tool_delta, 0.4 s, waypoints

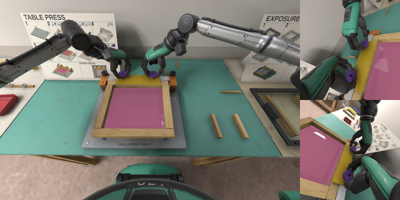R 18 338 385, 1 100 -1, -98 1 18, 30, tips 16 26 124, 24 71 125, 6 71 125, -9 41 58, -21 40 52. L -125 339 385, -2 100 0, -63 -1 -78, 30, tips 16 -25 124, 24 -70 125, 6 -70 125, -9 -41 58, -21 -40 52. Base. Head 0 46. Camera 441, 0 82 57, 100 0 0

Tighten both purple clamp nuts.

R502501499499501582485t501520494i498489498m500490497r499501499l500501499 L499499500501500582485t500483495i498509498m500510497r499499499l500499499 B500500500
